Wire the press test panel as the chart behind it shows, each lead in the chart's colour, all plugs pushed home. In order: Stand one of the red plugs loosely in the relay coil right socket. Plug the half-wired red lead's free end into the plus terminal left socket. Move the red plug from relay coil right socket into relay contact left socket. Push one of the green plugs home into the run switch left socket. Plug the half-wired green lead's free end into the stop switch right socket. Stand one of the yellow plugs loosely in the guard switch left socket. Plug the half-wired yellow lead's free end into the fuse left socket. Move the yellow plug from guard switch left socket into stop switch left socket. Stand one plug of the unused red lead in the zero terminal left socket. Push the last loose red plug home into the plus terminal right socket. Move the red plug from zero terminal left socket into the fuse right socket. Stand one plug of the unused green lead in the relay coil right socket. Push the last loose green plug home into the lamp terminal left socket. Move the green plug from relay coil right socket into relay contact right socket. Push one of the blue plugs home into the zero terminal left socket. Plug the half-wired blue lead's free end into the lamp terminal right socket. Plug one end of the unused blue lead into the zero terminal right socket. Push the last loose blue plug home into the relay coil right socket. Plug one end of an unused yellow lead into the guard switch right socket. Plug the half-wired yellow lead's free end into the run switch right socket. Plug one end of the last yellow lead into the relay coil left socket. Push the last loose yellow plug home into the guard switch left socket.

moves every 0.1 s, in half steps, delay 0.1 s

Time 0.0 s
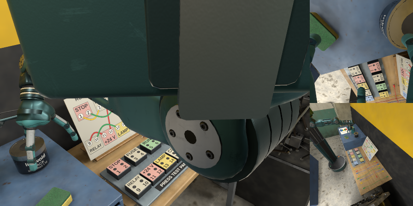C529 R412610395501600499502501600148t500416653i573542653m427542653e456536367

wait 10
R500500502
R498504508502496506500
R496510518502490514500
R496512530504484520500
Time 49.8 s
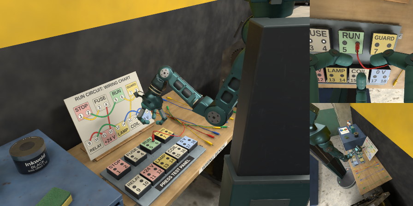C529 R489653482500600503593499535034t500475636i522513637m478513637e555621452

R503528500
R503510500497502500500
R500502500
hold
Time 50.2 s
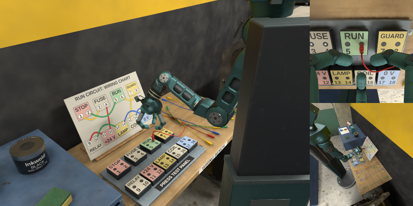C529 R489657482500600500595500532034t500475636i522513637m478513637e556622452

R500502500500504500500
R500516500500520500500
R500532500502536501500
R502538501502544501500
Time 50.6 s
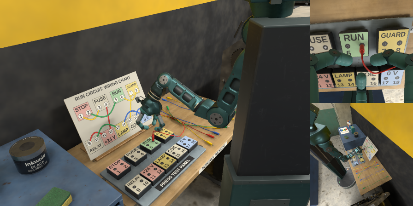C529 R489660482500600500598500518034t500475636i522513637m478513637e558623450

R500540500500546500500
R500540500500546500500
R499540502502542501500t500504500i497498500m503498500
R499538502502526501500t500506500i495497500m505497500
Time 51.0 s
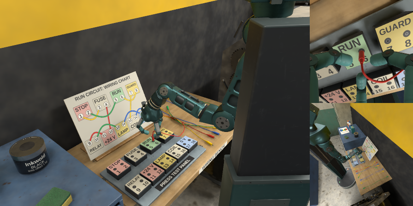C529 R489669482500600500599500484032t500476637i521512637m479512637e562624446

R500534500
R500520500t500504500i495497500m504497500
R501508498t500503500i495497500m505497500
R500502500t500503500i495497500m505497500
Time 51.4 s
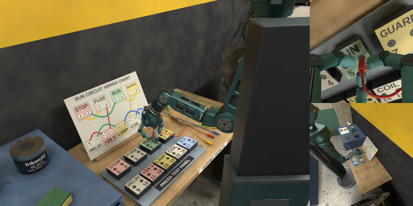C529 R489674482500600500598500480019t500482637i515509637m485509637e563624446

Rt500504500i495497500m505497500
R500500500t500504500i495497500m505497500
Rt500504500i495497500m505497500
Rt500504500i500500499m501500499
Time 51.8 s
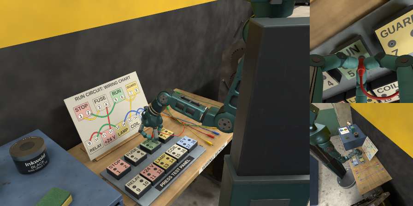C529 R489674482500600500598500480009t500486637i511506638m489506638e563624445

Rt500504497i493496495m507496495
Rt500512490i481489483m519489483
Rt500519482i473484470m527484470
Rt500521480i471483465m529484465
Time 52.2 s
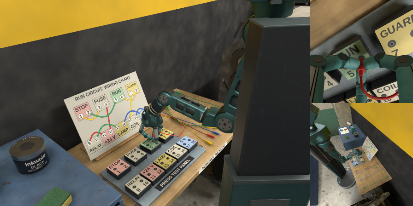C529 R489674482500600500598500480007t500488636i510506637m491505637e563624445

Rm529484466
R498494499t500520482i472484467m528484468
R498488499t500517486i474485474m525486474
R498484499t500516487i475486475m524487476
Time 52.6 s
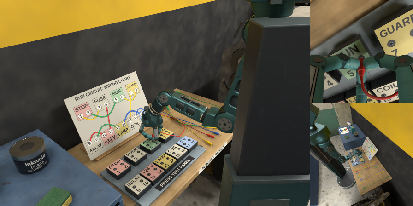C529 R489673482500600500598500480006t500488636i510506637m491505637e563624445

R498482499t500518484i473485471m526485471
R500480500m526486472
R502480501t500515487i477487476m523488477
R502488501
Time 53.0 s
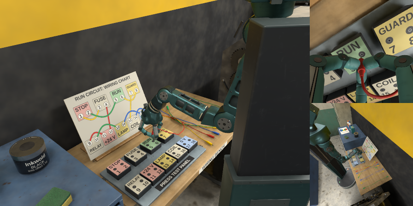C529 R489670482500600500598500480006t500488636i510506637m491505637e562624446

R500496500m523488477
hold
hold
R500476500
R502450501
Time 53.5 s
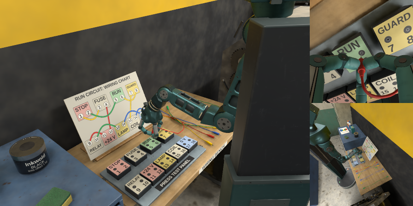C529 R489668482500600500598500480006t500488636i510506637m491505637e562624446

R509428508503506500500
R523418513504514498500
R545422527504522498500i475486474m524487475
R565434541503526497500t500518484i473485470m526486471
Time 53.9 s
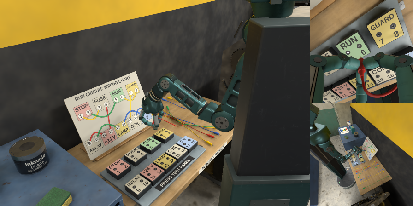C529 R492652484500600503596501473006t500488636i510506637m491505637e560623448

R576448550503528497500t500520482i471484466m528485467
R582456555505528497500t500521481i470483464m529484465
R585462554505528497500i470483464m529484465
R585464554505528497500i470483464m529484465
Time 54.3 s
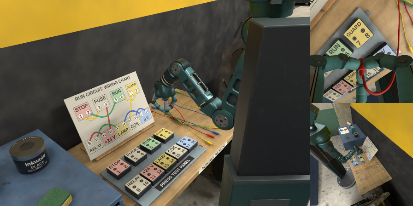C529 R507642494501600505590501456006t500488636i510506637m491505637e563624450

R586466556505526497500
R586466556504526498500
R586466556504528498500
R585466557505528497500i470484464m529485465
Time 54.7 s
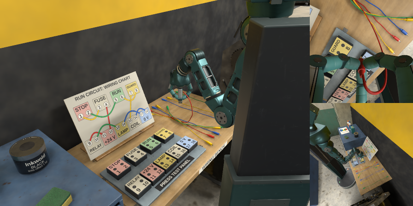C529 R528633508503600508577502436006t500488636i510506637m491505637e566623455

R585466554505528497500m529485465
R585466554504528498500m529485465
R586466553504526498500i470484464m529485465
R586466553504526498500i470484464m529485465
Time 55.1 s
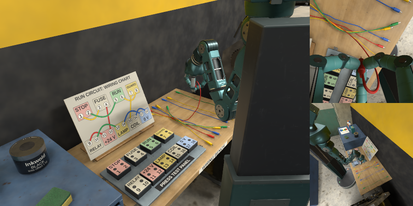C529 R547625520506599510562504421006t500488636i510506637m491505637e569621464

R588466554504528498500i470484464m529485466
R587468551504528498500i470484464m529485466
R587468551504528498500m529485465
R587466551501526498500t500522480i470482465m530483465
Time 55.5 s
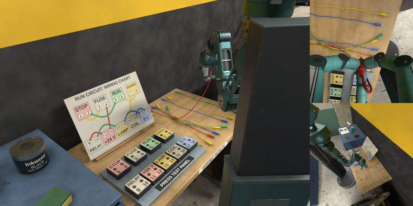C529 R566618532509599511544506410006t500488636i510506637m491505637e574617475

R589466550501526498500
R589468550501526498500
R587468551498526499500t500522481i470483466m529483467
R587468551494526498500t500519484i473485472m526485472
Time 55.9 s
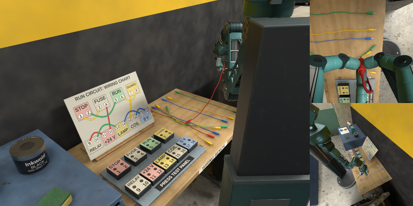C529 R583612542511599510528506404006t500488636i510506637m491505637e580612484

R584468549494526498500t500520483i472484470m527484470
R577470545494524498500t500522480i470483465m529483466
R563476537495518496500t500523479i469482463m530483464
R546482525497514497500
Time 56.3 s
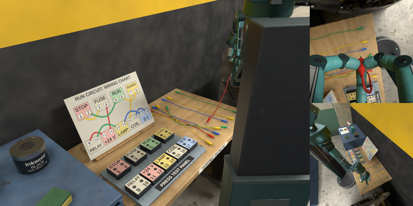C529 R604604554513599501507500400006t500488636i510506638m491505637e590599497

R523490513t500522480i470483465m529483466
Rt500519484i473484472m526485472
R500500500t500517486i475486475m524486476
hold
